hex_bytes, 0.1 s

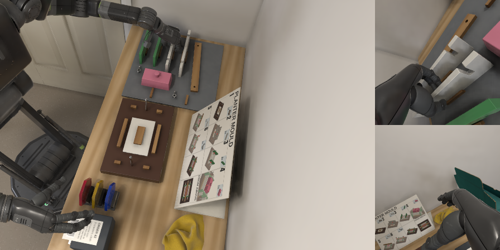R -203 766 204, 65 48 59, 68 -3 -73, 96, tips 15 -12 123, 21 106 124, 4 106 125, -13 107 122, -28 104 102. L 32 1084 1019, 6 95 32, -98 0 17, 28, tips 15 -25 124, 23 -68 125, 6 -68 125, -10 -40 66, -22 -39 60. Base. Camera 1151, 9 87 48, 100 -10 0

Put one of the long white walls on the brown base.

800800800800800800000800800800800800800800800800800800800800800800800800800800800800C4A7FF7C37FD8018387FC8008427FF800800800800800800800800800
